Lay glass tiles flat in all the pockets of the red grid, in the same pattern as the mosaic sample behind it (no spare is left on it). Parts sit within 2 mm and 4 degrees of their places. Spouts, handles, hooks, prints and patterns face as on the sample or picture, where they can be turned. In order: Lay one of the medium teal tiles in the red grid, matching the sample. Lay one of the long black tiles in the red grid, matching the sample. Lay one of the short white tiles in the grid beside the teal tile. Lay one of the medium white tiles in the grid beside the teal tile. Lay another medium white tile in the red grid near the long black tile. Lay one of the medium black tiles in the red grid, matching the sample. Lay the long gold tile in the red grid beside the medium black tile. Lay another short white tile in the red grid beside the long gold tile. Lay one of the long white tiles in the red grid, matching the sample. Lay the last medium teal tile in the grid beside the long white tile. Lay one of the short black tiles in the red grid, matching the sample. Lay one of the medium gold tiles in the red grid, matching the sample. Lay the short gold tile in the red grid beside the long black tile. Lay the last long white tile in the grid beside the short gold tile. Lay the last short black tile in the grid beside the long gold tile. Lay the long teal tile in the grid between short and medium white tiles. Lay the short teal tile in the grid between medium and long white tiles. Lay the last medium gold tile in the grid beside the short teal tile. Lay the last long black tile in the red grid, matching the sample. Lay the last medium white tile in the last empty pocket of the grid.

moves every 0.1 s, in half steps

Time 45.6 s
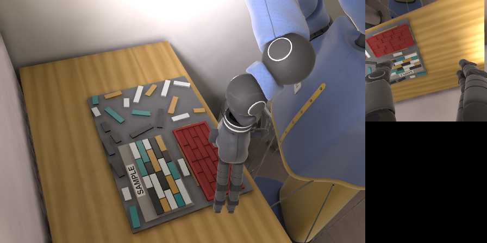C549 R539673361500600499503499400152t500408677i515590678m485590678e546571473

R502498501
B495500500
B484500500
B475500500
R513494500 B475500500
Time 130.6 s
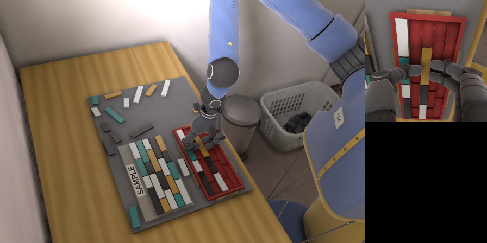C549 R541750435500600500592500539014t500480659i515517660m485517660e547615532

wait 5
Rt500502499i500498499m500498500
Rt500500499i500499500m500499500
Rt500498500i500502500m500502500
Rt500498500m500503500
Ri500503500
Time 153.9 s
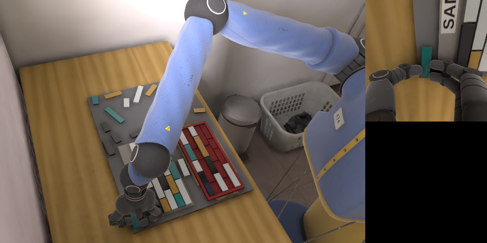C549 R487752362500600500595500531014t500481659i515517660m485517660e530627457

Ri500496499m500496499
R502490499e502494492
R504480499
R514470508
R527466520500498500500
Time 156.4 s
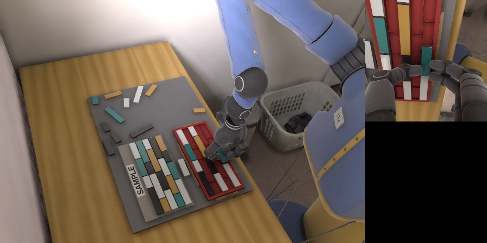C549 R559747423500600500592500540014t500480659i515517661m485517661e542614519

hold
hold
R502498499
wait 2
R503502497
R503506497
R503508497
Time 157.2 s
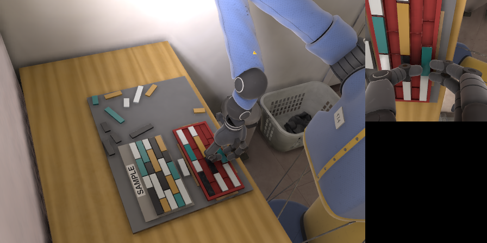C549 R559748423500600500592500540014t500480659i515517661m485517661e542615518

R502508499
R502506499
R501504498
hold
hold
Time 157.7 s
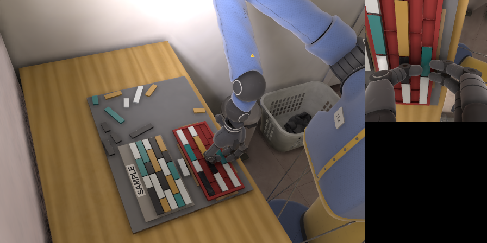C549 R559750423500600500592500540014t500480659i515517661m485517661e541616518

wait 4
Rt500503499i500498499m500498499
Rt500499500i500499500m500499500
Rt500498500i500502500m500502500
hold
Rt500499500i500503500m500503500
hold
R503494497t500497500i500504500m500504500
R503484497
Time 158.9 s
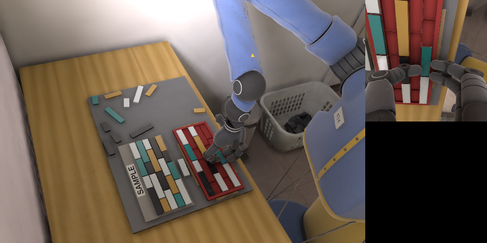C549 R559750423500600500592500540019t500478659i515520661m485520661e541616518

R496476501
R482468505i500501499m500501499
R459470511e520484531
R437478517
R419488520502498501500t500500499
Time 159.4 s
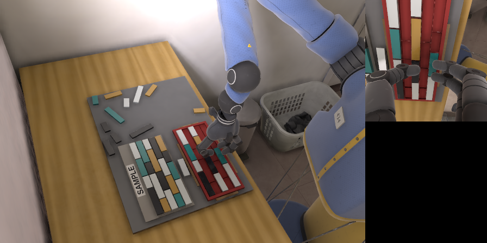C549 R550743425500600500592500540024t500476659i515522660m485522660e545612524

R408494523502496501500
R403498526500496500500e508510529
R400498527499496502500e507508525
R400496527e504510516
R400496527501498502500e501510511
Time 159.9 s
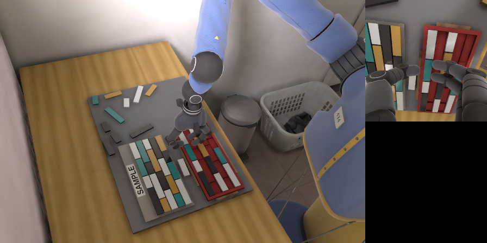C549 R526743432501600500590499543024t500476658i515522660m485522660e547615530

R401498525501496502500e497510503
R401498525e494510498
R401496525499496502500e493510496
R401496525e490510491
R401496525501496504500e488510484
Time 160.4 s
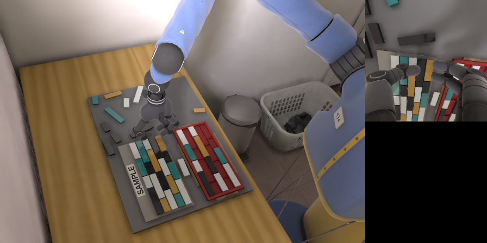C549 R495743441502600500589499546024t500476658i515522660m485522660e546616529

R403498526e485512479
R403500526501498502500e483514474
R401502525501496502500e480516469
R403506526e477518464
R408508523499498502500e475522464
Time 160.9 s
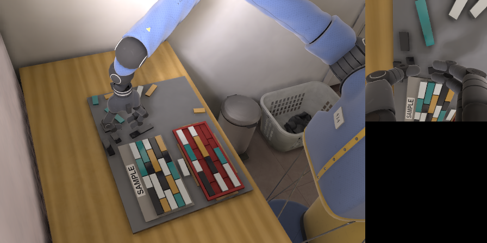C549 R468744449501600500587499549024t500476658i515522660m485522660e541619522

R420510518499498502500
R437514515501498502500
R458512509
R476508503501498504500
R492504500
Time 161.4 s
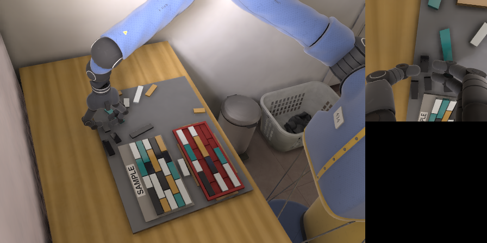C549 R452747453501600500586499551024t500476658i515522660m485522660e537624515

R500498500
hold
hold
hold
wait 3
R501506496
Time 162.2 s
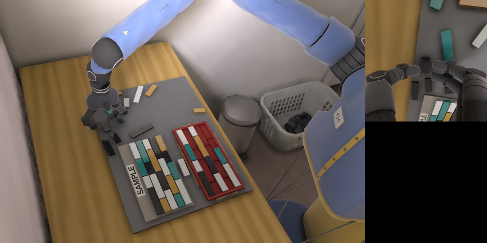C549 R452748453500600500586500551024t500476658i515522660m485522660e537624515

R502516494
R501518496
R501512498t500504500i500496500m500496500
R503506497t500505500i500495500m500495500
hold
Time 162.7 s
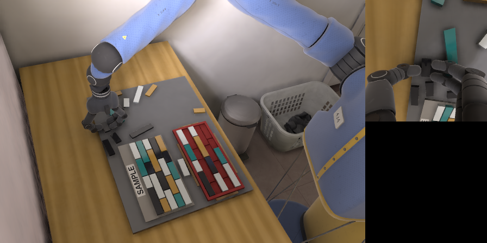C549 R452752453500600500586500551018t500479658i515519660m485519660e536626515

R502498499t500503500i500495500m500495500
Rt500503500i500495500m500495500
Rt500499500i500500499m500500499
Rt500501498i500499499m500499499
R501498498t500502498
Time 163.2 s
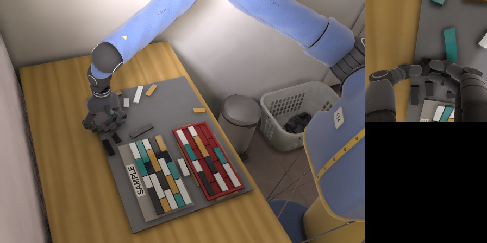C549 R452752453500600500586500551014t500480658i515517660m485517659e536627515

R502490499t500503499i500498500m500498500
R505480497
R518470495t500504498i500497499m500497499
R535464494t500505498i500496498m500496498
R559466492501502498500
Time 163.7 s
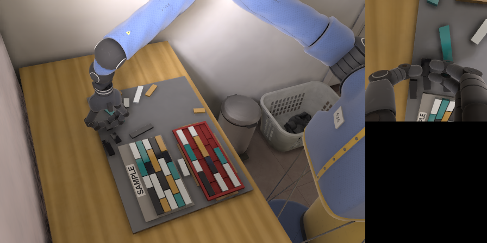C549 R455747452499600500586501551014t500480658i515517660m485517660e538623517

R578472491501504498500e522478533
R593480488e526480541
R604486485500504500500e526486545
R607492483e523494544
R608496486501504498500e520496539
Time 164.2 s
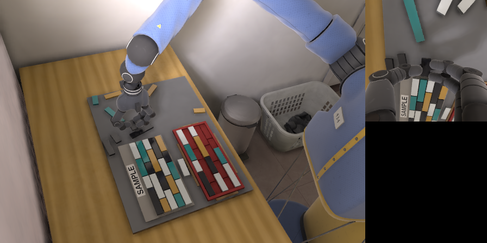C549 R480742449499600500588501548014t500480659i515517660m485517660e545617529

R606498485e517498534
R606498485499504498500e518500532
R609498484499504498500e516500530
R609498484e514500525
R608498486501504496500e511500520
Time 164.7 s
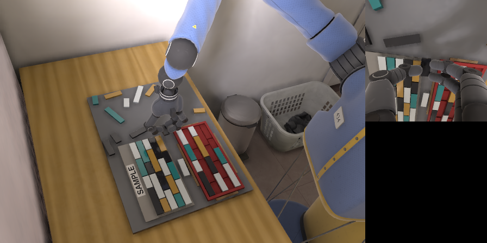C549 R509742446499600500589501545014t500480659i515517660m485517660e551615538

R606500485e510500517
R607502483501504498500e507500512
R606504485501504498500e505500512
R602508486e500504506
R594510486499502498500e499506504
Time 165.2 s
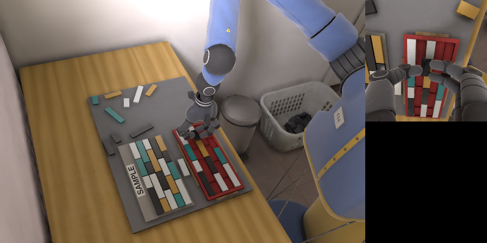C549 R538744442499600500591501542014t500480659i515517660m485517660e552614539

R579514487499504498500
R559514490
R537512494
R520506495501500498500
R511502497
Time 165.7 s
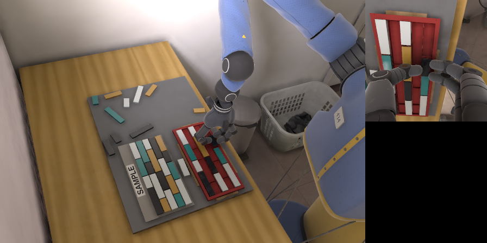C549 R551747440500600500592500540014t500480659i515517660m485517660e551616538

hold
hold
R501498498
hold
hold
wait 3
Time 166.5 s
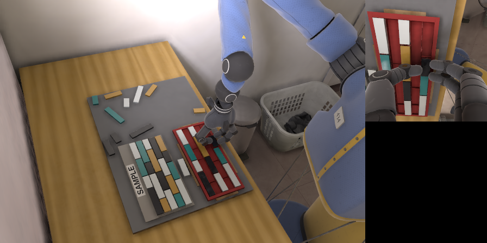C549 R552747440500600500592500540014t500480659i515517660m485517660e550616538

R501502496500502500500
R502506494
R503508497
R502506499
R502504499
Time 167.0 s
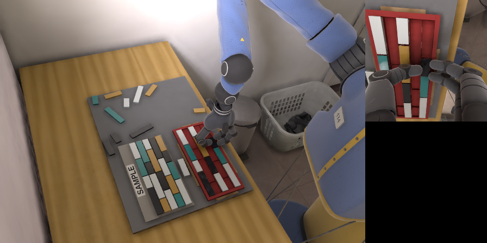C549 R552750440500600500592500540014t500480659i515517660m485517660e549617537

hold
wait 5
Rt500502498i500498499m500498499
Rt500499500i500499500m500499500
Rt500498500i500502500m500502500
Rt500498500i500503500m500503500
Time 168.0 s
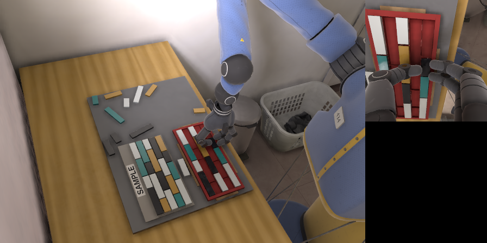C549 R552750440500600500592500540015t500480659i515517660m485517660e549618537

Rt500499500
hold
R501494498t500497500i500504500m500504500
R501486498i500503500m500503500
R497476503500504500500t500498500
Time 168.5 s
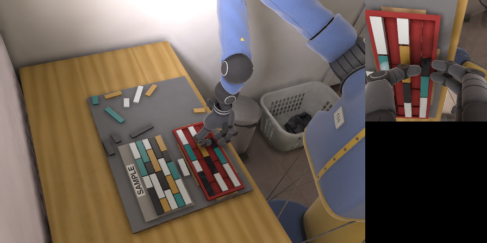C549 R551749440500600500592500539023t500477659i515522660m485522660e550617537

R490468514500508500500e524482524
R475470530502512501500
R457480548502518501500
R442490562500522500500
R435496573500526500500e540520570
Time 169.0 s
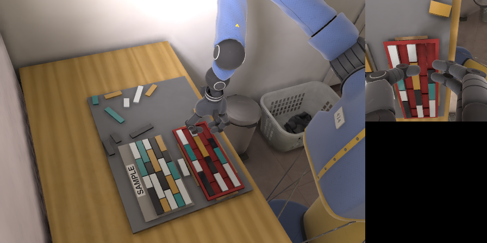C549 R542743450500600500596500526024t500476659i515522660m485522660e558616549

R432496576500528500500e538518561
R430496575501530502500e536518556
R430496575501530502500e534520549
R432498576501528502500e529522542
R430496577501528502500e527520537
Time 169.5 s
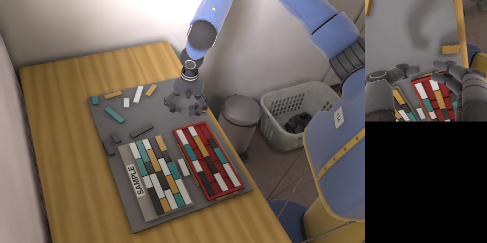C549 R523743472501600499600499499024t500476659i515522660m485522660e568620564

R430496575501528502500e522518531
R430498575502528501500e517520528
R432502576502528501500e512518522
R433506574503528503500e508518517
R436508571503528503500e504520514
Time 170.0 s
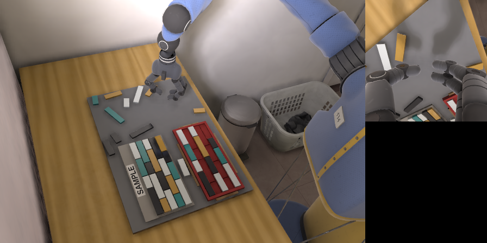C549 R505744492501600499597499476024t500476659i515522660m485522660e572624570

R445510561501524502500e502520509
R457512548501518502500
R470512531501512502500
R483508516501508502500
R494502507
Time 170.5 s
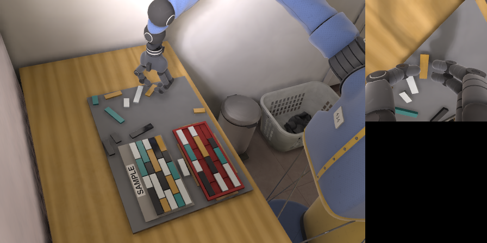C549 R493748506500600500591500458024t500476659i515522660m485522660e572628572

hold
hold
R501498496
hold
hold
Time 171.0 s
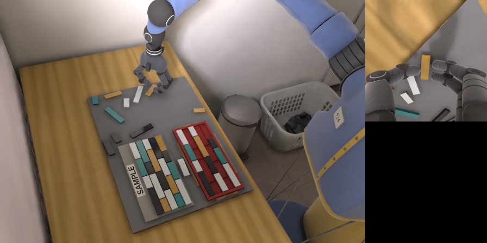C549 R492748506500600500591500458024t500476659i515522660m485522660e572628572

R502496499
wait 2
R501504498
R501512498
R502514499
R502510499t500505500i500495500m500496500
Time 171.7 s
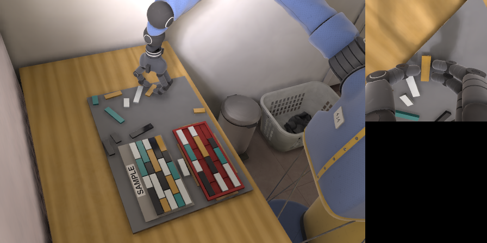C549 R492750506500600500591500458024t500476659i515522660m485522660e572630572

R502506499t500506500m500495500
Ri500495500m500495500
Rt500504500i500495500m500495500
Rt500498500i500499500m500495500
Rt500500499i500498499m500499499
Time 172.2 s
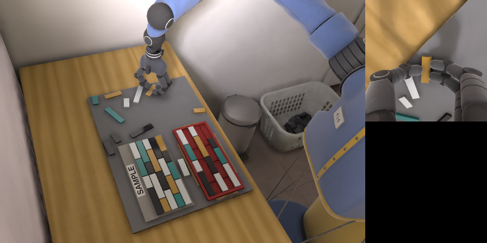C549 R492751506500600500591500458014t500481659i515517661m485517661e571630572

Rt500502497i500498498m500498498
Rt500504497i500497498
R501488496
R504478495500498500500t500505498i500496498m500497498
R514470489500494500500
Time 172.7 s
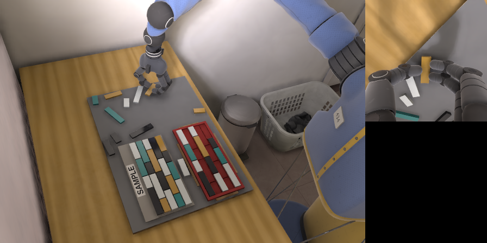C549 R492750506500600500591500459014t500480658i515517660m485517660e572629572

R525466478500490500500e507480498
R540468462501482498500
R555472447501476498500
R566482438500472500500
R571488433500468500500
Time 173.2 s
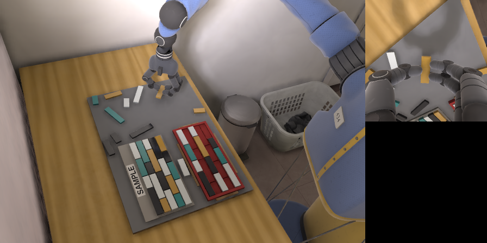C549 R504743495500600500597500476014t500480659i515517660m485517660e574624572

R575492428501466498500e491488487
R573496428501466498500e487486482
R575498428499466498500e489488482
R576500431499466498500e485494481
R575500430498466499500e483490478
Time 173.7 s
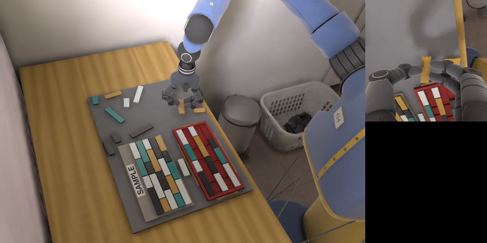C549 R524742476500600501600500508014t500480659i515517660m485517660e570620566

R573502429498468499500
R571508433499470498500
R566512438499470498500
R552514449499476498500
R540514462501482498500
